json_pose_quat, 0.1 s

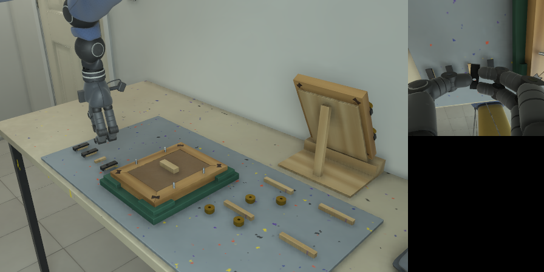R 660 58 88, 1 1 -100, -22 -98 -1, 9, tips 0 -18 159, 15 13 160, -15 13 161. Base. Camera 154 -921 614, 61 66 -44, 73 -68 -1
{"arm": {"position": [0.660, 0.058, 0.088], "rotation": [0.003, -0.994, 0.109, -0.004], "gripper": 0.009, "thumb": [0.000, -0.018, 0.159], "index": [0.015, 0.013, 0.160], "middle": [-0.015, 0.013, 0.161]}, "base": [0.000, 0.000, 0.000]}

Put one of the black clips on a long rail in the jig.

{"arm": {"position": [0.687, 0.024, 0.110], "rotation": [0.003, -0.964, 0.267, -0.004], "gripper": 0.000, "thumb": [0.000, -0.013, 0.156], "index": [0.015, 0.010, 0.159], "middle": [-0.015, 0.007, 0.158]}, "base": [0.000, 0.000, 0.001]}
